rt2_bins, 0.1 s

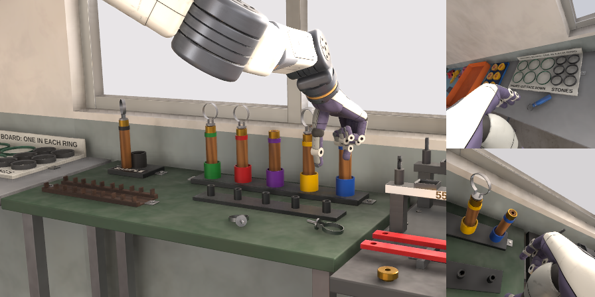R 227 -748 920, 6 5 -100, 44 -90 -1, 39, tips 15 10 125, 15 84 126, 6 44 74, -10 40 66, -21 39 59. L 609 -5 1147, 0 0 -100, -100 0 0, 96, tips 15 12 123, 21 -106 124, 4 -106 125, -13 -107 122, -28 -104 102. Base. Camera -955 -277 1220, 95 -21 -22, -23 -97 -3

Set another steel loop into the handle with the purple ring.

0 122 132 121 129 127 135 190 128 129 128 128 125 128 128 128 128 128 128 128 128 128 128 128 128 128 128 128 128 0 128 128 128 128 128 128 128 128 128 128 128 128 128 128 128 128 128 128
